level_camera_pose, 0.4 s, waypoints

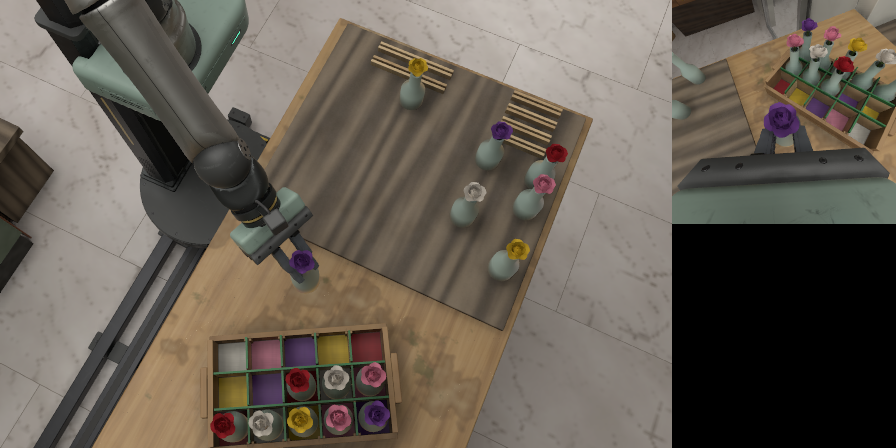R -53 930 256, 46 74 -48, -72 0 -69, 21. Base. Camera 1946, 0 94 33, 100 0 0
R487732314546574452428500431021 B500500500

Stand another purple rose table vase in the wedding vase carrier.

R474729279527575439409500459000
